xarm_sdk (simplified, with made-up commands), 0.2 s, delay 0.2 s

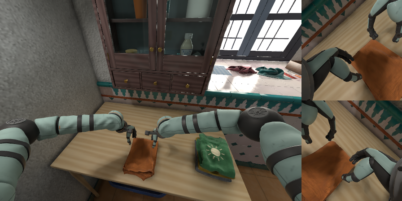R 466 69 899, -31 19 -93, 94 18 -28, 44, tips 13 11 104, 18 68 105, 4 68 105. L 463 193 898, -30 -18 -94, -95 12 28, 45, tips 12 -11 104, 18 -68 105, 3 -68 105. Base. Head 10 33. Camera 113 17 1457, 79 14 -60, 17 -98 -1
right.set_servo_cartesian([465.6, 69.1, 898.7, -163.3, -13.9, 96.8])
right.set_gripper_position(468)
right.move_thumb(12.6, 10.9, 104.4)
right.move_index(18.0, 67.6, 105.1)
right.move_middle(3.5, 68.2, 105.3)
left.set_servo_cartesian([463.1, 192.8, 898.4, 163.2, -11.8, -93.9])
left.set_gripper_position(470)
left.move_thumb(12.4, -10.8, 104.4)
left.move_index(17.7, -67.7, 105.3)
left.move_middle(3.1, -68.1, 105.3)
base.move(0.0, 0.0, 0.0)
head.move(10.0, 33.0)

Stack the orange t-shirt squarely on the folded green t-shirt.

right.set_servo_cartesian([501.2, 72.6, 889.2, -157.5, -14.6, 93.1])
right.set_gripper_position(470)
right.move_thumb(12.7, 11.0, 104.4)
right.move_index(18.0, 67.8, 105.1)
right.move_middle(3.6, 68.5, 105.3)
left.set_servo_cartesian([497.9, 188.3, 888.8, 157.9, -14.0, -91.8])
left.set_gripper_position(472)
left.move_thumb(12.5, -10.5, 104.4)
left.move_index(17.6, -67.9, 105.3)
left.move_middle(3.2, -68.2, 105.2)
